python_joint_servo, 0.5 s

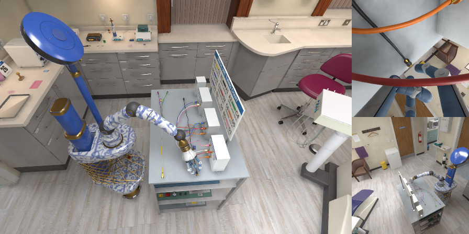R joints 10 40 -18 74 -28 33 57, 666 -353 934, 37 -61 -70, 37 -60 71, 28, tips 0 29 103, 16 10 146, -16 9 146. Torso joints 410. Base. Camera 496 -793 1968, 6 65 -75, 100 -7 2
arm.servo_j([0.178, 0.703, -0.319, 1.300, -0.483, 0.570, 0.992])
arm.gripper.move(0.028)
arm.move_thumb(0.000, 0.029, 0.103)
arm.move_index(0.016, 0.010, 0.146)
arm.move_middle(-0.016, 0.009, 0.146)
torso.move(0.410)
base.move(0.000, 0.000, 0.000)

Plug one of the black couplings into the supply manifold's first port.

arm.servo_j([0.158, 0.749, -0.342, 1.290, -0.487, 0.555, 1.040])
